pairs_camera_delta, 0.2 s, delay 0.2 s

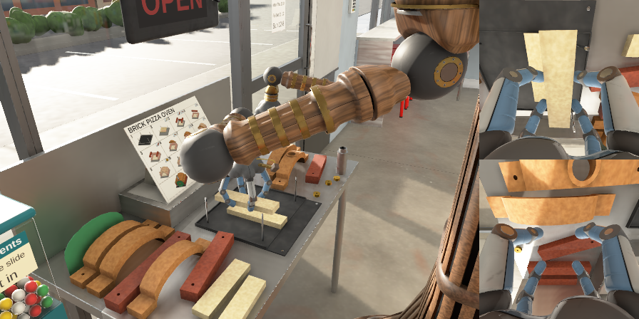R 126 -103 1716, -5 88 48, -97 8 -25, 92, tips 0 -56 179, 56 0 179, 0 56 179, -56 0 179. L 23 134 1267, 6 89 45, 27 42 -87, 74, tips 0 47 179, 48 -1 178, 1 -47 178, -47 1 178. Base. Camera 787, -4 -90 -43

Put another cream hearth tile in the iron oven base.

R: position x=+0 y=+0 z=-1 rotation rx=+0.1 ry=+0.0 rz=+0.0 grip=+1 thumb thumb_x=+0 thumb_y=+0 thumb_z=+0 index index_x=+0 index_y=+0 index_z=+0 middle middle_x=+0 middle_y=+0 middle_z=+0 ring ring_x=+0 ring_y=+0 ring_z=+0 | L: position x=+2 y=+55 z=+24 rotation rx=+0.4 ry=+0.6 rz=+0.4 grip=-15 thumb thumb_x=+0 thumb_y=-12 thumb_z=-4 index index_x=-17 index_y=+8 index_z=-6 middle middle_x=-4 middle_y=+15 middle_z=-5 ring ring_x=+15 ring_y=-6 ring_z=-5 | base forward=+0 left=+0 turn_left=+0.0
